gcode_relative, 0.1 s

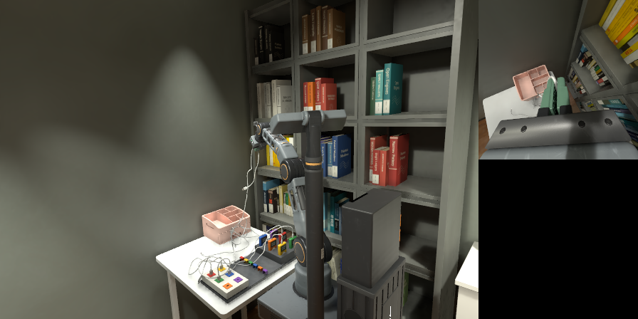R 586 -250 544, 72 -35 -60, -33 -93 15, 3. Base. Camera -495 832 762, 74 -65 -18, -67 -74 -6

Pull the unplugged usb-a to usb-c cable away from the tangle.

G91 G1 X0.0 Y0.0 Z0.0 A0.0 B0.0 C0.0 S0.7
